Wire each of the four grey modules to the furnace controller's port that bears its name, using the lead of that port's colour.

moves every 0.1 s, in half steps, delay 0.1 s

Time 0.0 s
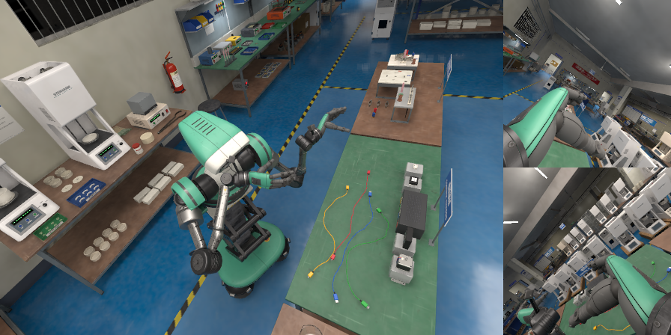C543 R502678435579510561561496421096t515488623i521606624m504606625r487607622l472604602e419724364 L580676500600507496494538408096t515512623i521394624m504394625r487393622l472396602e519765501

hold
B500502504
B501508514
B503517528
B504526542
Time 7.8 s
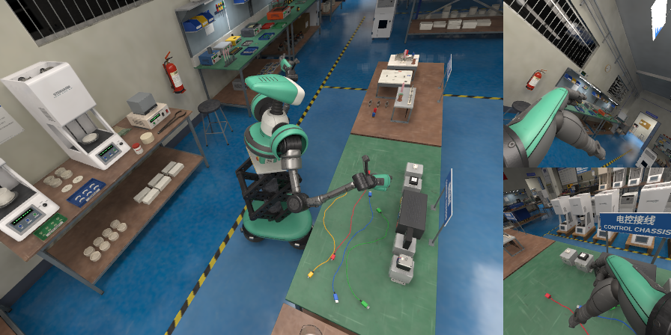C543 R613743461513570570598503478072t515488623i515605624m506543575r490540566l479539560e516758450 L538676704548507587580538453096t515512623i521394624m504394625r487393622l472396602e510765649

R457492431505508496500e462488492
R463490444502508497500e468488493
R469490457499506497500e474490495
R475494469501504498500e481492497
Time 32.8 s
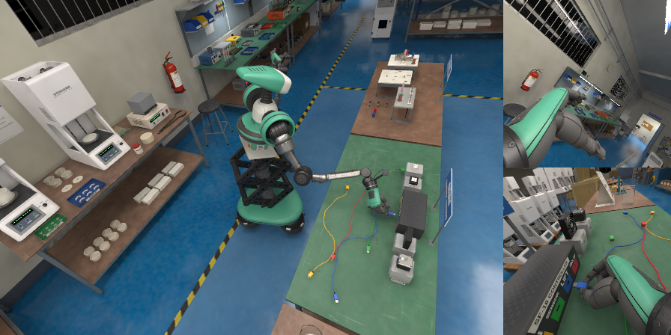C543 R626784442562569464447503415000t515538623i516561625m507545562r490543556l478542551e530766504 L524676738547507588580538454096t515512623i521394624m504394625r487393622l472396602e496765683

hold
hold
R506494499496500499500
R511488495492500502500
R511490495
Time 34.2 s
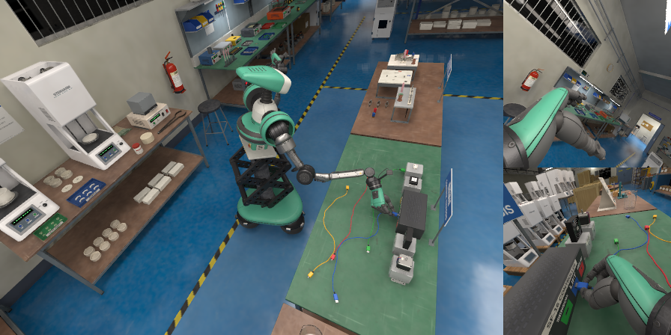C543 R630783439561569461446500416000t514538623i516561625m507545562r490543556l478542551e534764503 L523676738547507588580538454096t515512623i521394624m504394625r487393622l472396602e496765683

R514502497
R517502497
R518502495
R519504496499498497500
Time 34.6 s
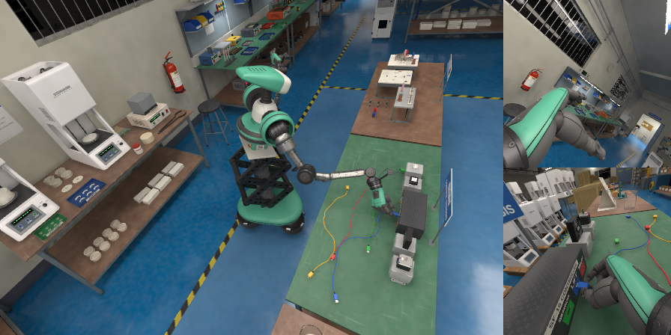C543 R631783439561569461446500416000t513539622i515562625m507545562r490543556l478542551e535763503 L523676739547507588580538454096t515512623i521394624m504394625r487393622l472396602e496765683

R519504496t509534480i510455473
Rt509534479i510455474
hold
hold
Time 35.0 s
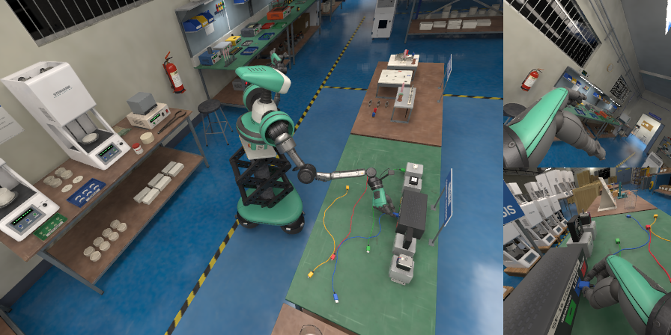C543 R632783439561568461446500416000t511542621i515564625m507545562r490543556l478542551e536763503 L523676739547507588580538454096t515512623i521394624m504394625r487393622l472396602e496765683

R517504499
R519504501
hold
R518504498t510531482
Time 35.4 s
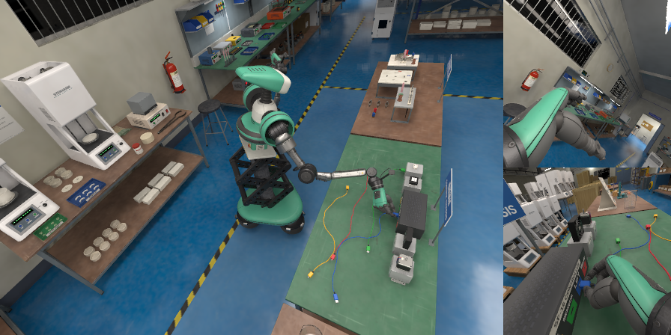C543 R632783439561568460446500416000t510544620i515566626m507545562r490543556l478542551e537763504 L523676739547507588580538454096t515512623i521394624m504394625r487393622l472396602e496765683

hold
hold
hold
R517506499
R519506501
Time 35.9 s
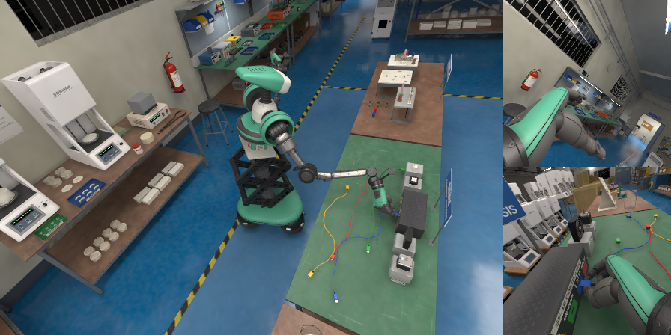C543 R632783439561568460446500416000t510545620i515567626m507545562r490543556l478542551e537762504 L523676739547507588580538454096t515512623i521394624m504394625r487393622l472396602e496765683

R522506500499496497500
hold
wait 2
R522506500
R523506501
